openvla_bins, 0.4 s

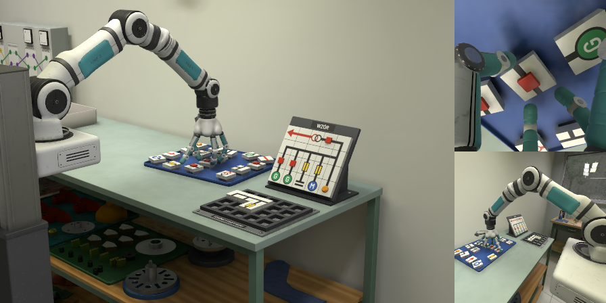R -67 24 2408, 1 96 27, 85 13 -51, 61, tips 0 -38 147, 110 -35 132, 23 31 147, -22 31 147, -110 -36 132. Base. Camera 1574, -1 -96 -27

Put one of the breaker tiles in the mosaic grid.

128 134 129 128 128 128 98 128 128 128 128 128 128 128 128 128 128 128 128 128 128 128 128 128 128
